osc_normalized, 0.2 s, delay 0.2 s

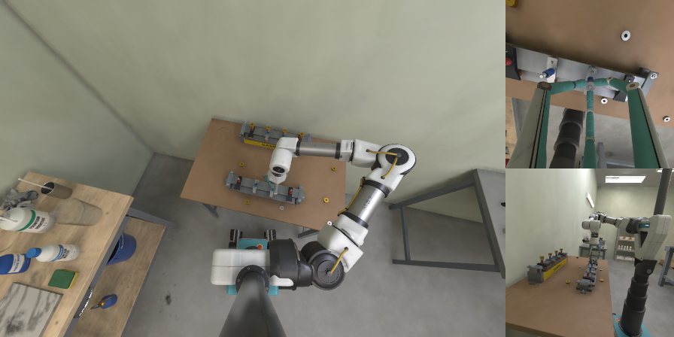R 378 -107 97, 0 0 -100, -48 -88 0, 16, tips 0 -13 199, 13 8 199, -13 8 198. Base. Camera 60 -6 1025, 41 1 -91, 2 -100 0

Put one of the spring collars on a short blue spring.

[0.002, -0.001, 0.005, 0.000, 0.000, 0.000, 0.99, 0.000, -0.030, 0.008, 0.037, 0.025, 0.010, -0.039, 0.024, 0.015, 0.000, 0.000, 0.000]
